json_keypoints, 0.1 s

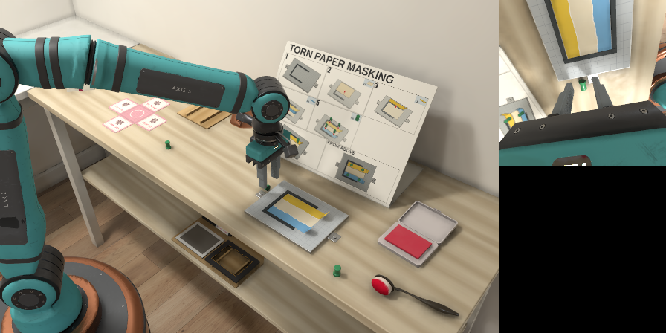R 617 -290 46, 0 0 -100, -99 -16 0, 36. Camera 37 -980 808, 47 62 -63, 78 -63 -4
{"arm": {"points": [617.3, -289.7, 166.1, 645.1, -285.3, 46.1, 589.9, -294.3, 46.0]}}

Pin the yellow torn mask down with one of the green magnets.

{"arm": {"points": [616.8, -284.7, 165.3, 645.3, -283.4, 45.4, 590.0, -292.2, 45.2]}}
